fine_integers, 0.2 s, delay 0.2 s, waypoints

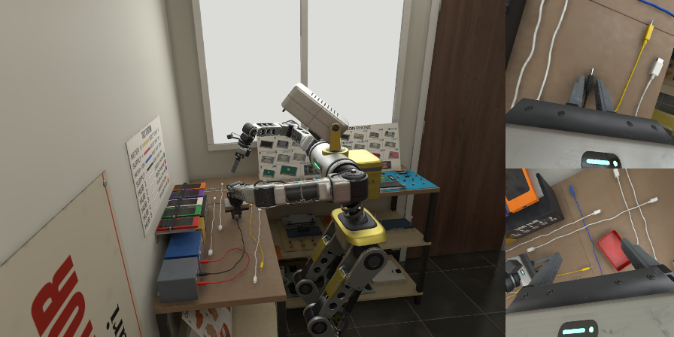R 443 -371 206, 43 -6 -90, -15 -99 0, 110. L 456 -178 18, 5 -48 -88, -100 -9 0, 21. Base. Camera 448 1152 740, -6 -94 -34, -99 8 -6
44294,-37053,20640,30254,-2343,6846,11000,45632,-17850,1785,20369,-18617,5230,2055,0,0,0

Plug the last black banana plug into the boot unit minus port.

44293,-37051,20641,30296,-2274,6729,11000,45627,-17847,1793,20472,-18518,5219,288,-27,0,0
